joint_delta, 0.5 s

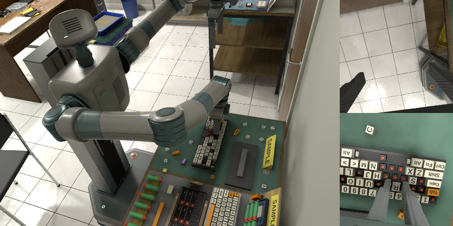R joints 102 1 -108 88 -74 73 -100, 551 110 47, -5 0 -100, -4 100 1, 22. L joints 124 78 -95 109 107 -114 35, 444 506 268, 0 0 -100, 0 -100 0, 128. Torso joints 602. Base. Camera 768 -665 972, -35 62 -70, 92 38 -13

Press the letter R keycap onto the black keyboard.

R511499493519474488524486 B500500500
